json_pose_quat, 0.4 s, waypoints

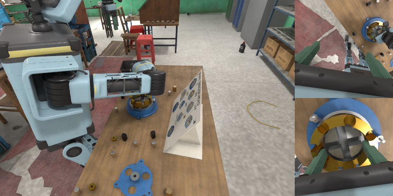R 397 -7 86, 0 0 -100, 77 -64 0, 85. L 383 265 481, 0 0 -100, 0 -100 0, 110. Base. Camera 39 -788 745, 36 70 -62, 86 -50 -6
{"right": {"position": [0.397, -0.007, 0.086], "rotation": [0.000, 0.904, 0.427, 0.001], "gripper": 0.085}, "left": {"position": [0.383, 0.265, 0.481], "rotation": [0.001, 1.000, 0.000, 0.001], "gripper": 0.110}, "base": [0.000, 0.000, 0.000]}

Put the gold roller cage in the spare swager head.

{"right": {"position": [0.397, -0.007, 0.079], "rotation": [0.001, 0.906, 0.423, 0.001], "gripper": 0.110}, "left": {"position": [0.382, 0.265, 0.481]}}
